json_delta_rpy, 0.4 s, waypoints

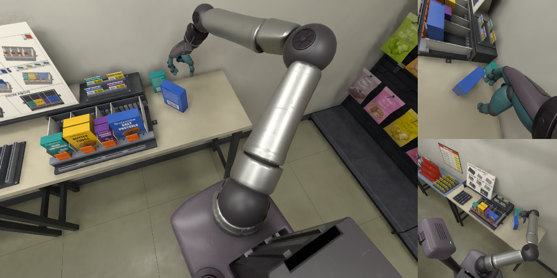R 619 -91 153, -6 -8 -100, 71 70 -10, 55, tips 15 12 124, 24 82 125, 6 82 125, -10 40 66, -22 39 59. Base. Camera 2 120 694, 45 -24 -86, -47 -88 0

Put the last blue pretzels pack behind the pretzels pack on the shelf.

{"arm": {"position": {"x": 2.3, "y": 22.2, "z": -7.0}, "rotation": {"roll": 2.1, "pitch": -1.5, "yaw": 30.8}, "thumb": {"thumb_x": 0.0, "thumb_y": -0.1, "thumb_z": 0.0}, "index": {"index_x": 0.0, "index_y": 0.2, "index_z": 0.0}, "middle": {"middle_x": 0.0, "middle_y": 0.1, "middle_z": 0.0}, "ring": {"ring_x": -0.1, "ring_y": -0.2, "ring_z": -0.3}, "little": {"little_x": 0.2, "little_y": 0.0, "little_z": 0.0}}}
